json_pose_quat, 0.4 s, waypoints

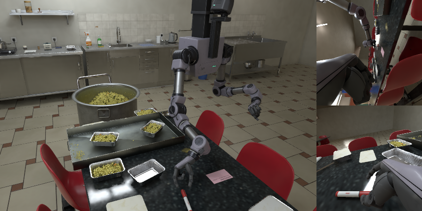R 484 -612 818, 55 -39 -74, -64 -76 -7, 29, tips 15 16 124, 23 77 125, 5 44 74, -11 40 66, -27 38 60. L 439 126 933, 77 -31 -56, 18 95 -27, 0, tips 21 -44 80, 20 -47 124, 5 -43 75, -11 -40 66, -27 -38 60. Base. Camera 1061 -1246 1599, -71 58 -40, 63 78 1
{"right": {"position": [0.484, -0.612, 0.818], "rotation": [0.091, 0.872, -0.331, 0.349], "gripper": 0.029, "thumb": [0.015, 0.016, 0.124], "index": [0.023, 0.077, 0.125], "middle": [0.005, 0.044, 0.074], "ring": [-0.011, 0.040, 0.066], "little": [-0.027, 0.038, 0.060]}, "left": {"position": [0.439, 0.126, 0.933], "rotation": [0.438, 0.022, 0.884, -0.162], "gripper": 0.000, "thumb": [0.021, -0.044, 0.080], "index": [0.020, -0.047, 0.124], "middle": [0.005, -0.043, 0.075], "ring": [-0.011, -0.040, 0.066], "little": [-0.027, -0.038, 0.060]}, "base": [0.000, 0.000, 0.000]}

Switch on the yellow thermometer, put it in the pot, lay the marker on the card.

{"right": {"position": [0.502, -0.623, 0.774], "ring": [-0.011, 0.039, 0.066], "little": [-0.027, 0.037, 0.060]}, "left": {"rotation": [0.437, 0.022, 0.884, -0.162], "thumb": [0.021, -0.044, 0.081], "index": [0.020, -0.047, 0.125]}}
